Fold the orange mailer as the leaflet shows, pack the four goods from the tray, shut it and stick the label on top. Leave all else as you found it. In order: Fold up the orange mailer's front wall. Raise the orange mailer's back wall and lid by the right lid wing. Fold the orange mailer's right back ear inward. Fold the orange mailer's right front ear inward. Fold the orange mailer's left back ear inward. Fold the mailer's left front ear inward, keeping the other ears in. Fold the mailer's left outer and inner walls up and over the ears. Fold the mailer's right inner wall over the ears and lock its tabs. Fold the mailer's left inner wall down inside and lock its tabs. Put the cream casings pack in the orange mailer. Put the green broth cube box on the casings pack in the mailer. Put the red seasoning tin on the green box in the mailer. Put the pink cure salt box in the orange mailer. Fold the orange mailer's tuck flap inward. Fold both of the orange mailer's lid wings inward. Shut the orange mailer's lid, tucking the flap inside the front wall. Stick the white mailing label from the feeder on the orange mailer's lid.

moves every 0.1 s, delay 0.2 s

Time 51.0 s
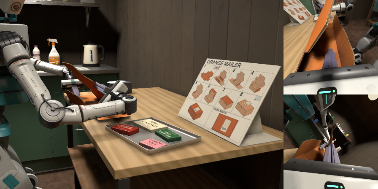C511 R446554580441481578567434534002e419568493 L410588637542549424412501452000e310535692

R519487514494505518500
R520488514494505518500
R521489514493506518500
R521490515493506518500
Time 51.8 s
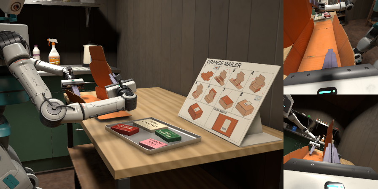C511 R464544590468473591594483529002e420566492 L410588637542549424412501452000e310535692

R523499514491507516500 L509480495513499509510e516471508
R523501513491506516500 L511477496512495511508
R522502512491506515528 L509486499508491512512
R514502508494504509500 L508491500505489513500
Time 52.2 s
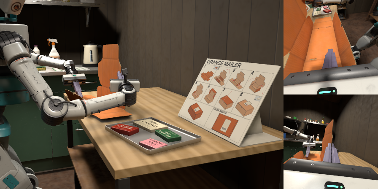C511 R474543596482479596597510520002e423563490 L414581636538564433414498449000e315525695

R505501503498502503500 L508492499503487513508
L508493499503486513500
R501500496500501500526 L507494499503486514507
R505497478 L507495499502487514500
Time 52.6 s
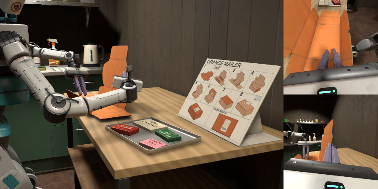C511 R477544598487482598597519516018e424562489 L417578636536575444427486434018e322519695

R510495460499500500494e495495485 L507496499502487513507
R510496462496500503500e496491482 L506496499503486513500
R507498475492501507500e499486478 L506497500503486514506
R505500487488502509500 L506498500503486514500
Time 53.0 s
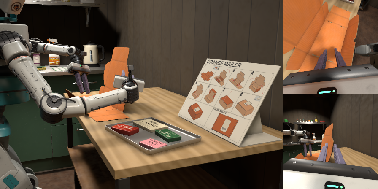C511 R480542585488485598597522515024e423559483 L420576635530584454446476420032e330512694

R504502493486503510495e502488487 L505499500503486513506e522485492
R503504495486503512500e505474480 L505499499504485510500e517484493
R503505496486503512497 L504501500505484507505e513487494
R503506496485503511500 L504502499506483505500e510488495
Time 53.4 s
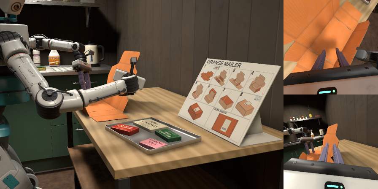C511 R482543581493503600592539505019e424551474 L422575635522591464470472409044e339506691

R503508498486503511500 L505503500506483503505e511489494
R504509498486503512500 L505503499506483503500e512488493
R504510499485503512495 L504504499506482503505
R505512499485503511500 L504505500507482503500
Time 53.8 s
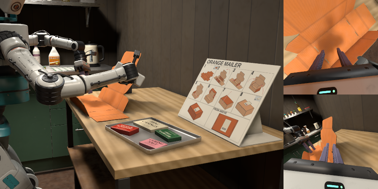C511 R484546580495523597584554491016e428539469 L424576635524595479496479402054e344501688

R505514500486503511500 L504507500507482503505
R506516501486503512500 L504507499507482503500
R506517502485502512497 L503508500506482503505
R507519503485502511500 L502508500506482502500
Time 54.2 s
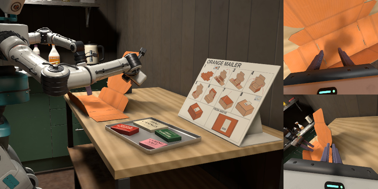C511 R486552580494543590573564475011e433534472 L426579635523597496523490403064e352497683

R508521504485503511500 L501510500506483502500
R509523504485503511500 L501513500505488502500e516500487
R511525505485503511494 L500517500503493501500e511503491
R512527506486503512500 L500519500e506507496
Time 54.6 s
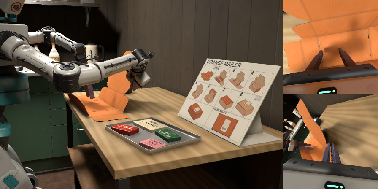C511 R489561581488560579560568457006e440533482 L427583635519598509546499411069e360497677

R512527507487503511500 L500518500e504509498
R507517504491502506500 L500512500
R502506501
L500506499
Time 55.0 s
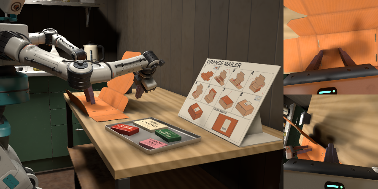C511 R494571584480571567548567443000e446533496 L427589635519598511548500412069e361499676

hold
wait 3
R502501500
R501501501
hold
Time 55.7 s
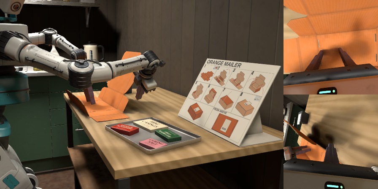C511 R494571584481572567548567443000e446533496 L427589635519598511548500412069e362499676

hold
hold
R493514514500502500500
R485527525500503500500
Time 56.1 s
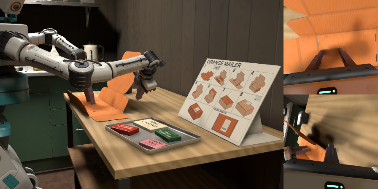C511 R494571584481572567548567443000e446533496 L427589635519598511548500412069e362499676

R476523518498503499500
R471511503495503498500
R467502492493503496500
R463499489491503495500
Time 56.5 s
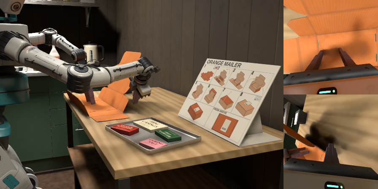C511 R486579591484573566546565439000e443537492 L427589635519598511548500412069e362499676

R460498494487502495500
R459497503485502494500
R464497516484503493500e513492522
R469499527485503493500e517498541
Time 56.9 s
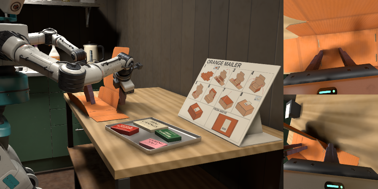C511 R470579587494584554548550428000e441533485 L427589635519598511548500412069e362499676

R478503534486503493500e517503555
R484508537488503495500
R496512535492502497500
R507514530496501498500
